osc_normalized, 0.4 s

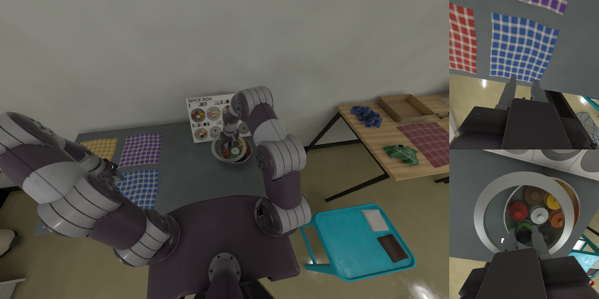R 488 -121 945, 1 1 -100, 37 -93 0, 31. L 348 444 1009, -1 0 -100, 0 -100 0, 33. Base. Head -10 58. Camera 11 -10 1677, 52 -9 -85, -17 -99 0

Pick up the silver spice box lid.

[0.032, -0.233, -0.055, 0.000, 0.000, 0.000, 0.55, -0.001, -0.002, 0.001, 0.000, 0.000, 0.000, 0.30, 0.000, 0.000, 0.000, 0.000, 0.000]
